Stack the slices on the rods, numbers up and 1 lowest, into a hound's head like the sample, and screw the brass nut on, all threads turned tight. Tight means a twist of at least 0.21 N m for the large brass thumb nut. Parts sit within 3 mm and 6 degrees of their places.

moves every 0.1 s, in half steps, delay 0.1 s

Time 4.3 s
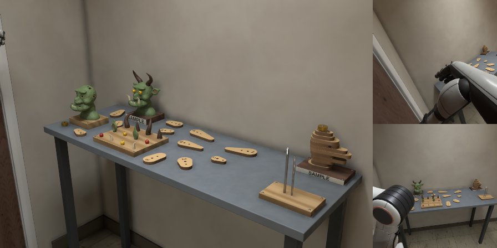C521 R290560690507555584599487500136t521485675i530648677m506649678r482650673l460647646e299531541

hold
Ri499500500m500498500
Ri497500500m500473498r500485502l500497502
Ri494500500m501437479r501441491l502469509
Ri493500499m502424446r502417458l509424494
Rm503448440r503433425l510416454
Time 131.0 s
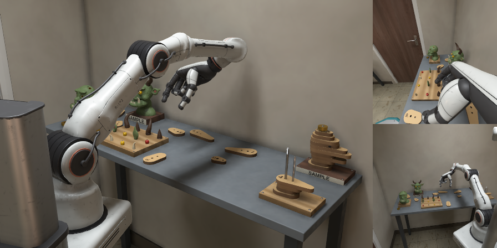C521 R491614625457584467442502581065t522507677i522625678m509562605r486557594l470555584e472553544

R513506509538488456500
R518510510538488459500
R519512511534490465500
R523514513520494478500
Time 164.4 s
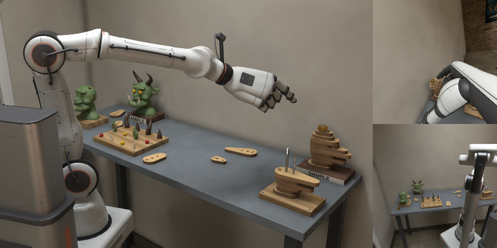C521 R566594578541560569586499449099t522485675i521648676m509562605r486557594l470555585e412547519

R466542591502490501500
R467550579499492502500
R464568577484490509500
R462584576469490517500
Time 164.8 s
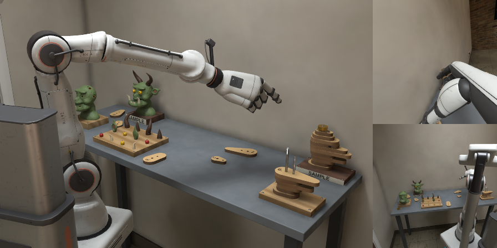C521 R560602595538560571588499453099t522485675i521648676m509562605r486557594l470555585e414547518

R463588567456492521500
R466592557450492524500
R471596546450492524500
R475596539452494523500
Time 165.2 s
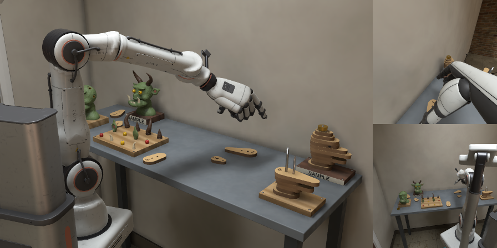C521 R552622608524583550591499459099t522485675i521648676m509562605r486557594l470555585e425547525

R480584530464496517500
R485570521476496510500
R491550513487498505500
R496536509
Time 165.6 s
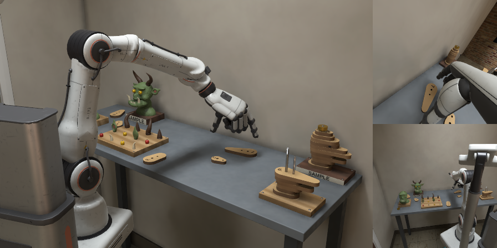C521 R547642614511596525592499462099t522485675i521648676m509562605r486557594l470555585e437549537

R498518503
hold
hold
hold
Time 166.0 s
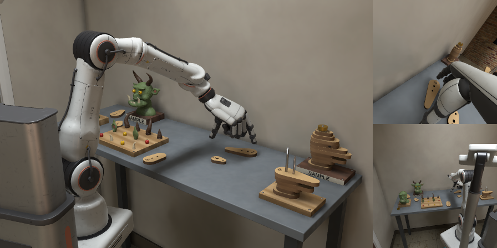C521 R546647615510597523592499462099t522485675i521648676m509562605r486557594l470555585e439550539

hold
hold
R499498497
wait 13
R513508492t499503501i500497501
R526518487
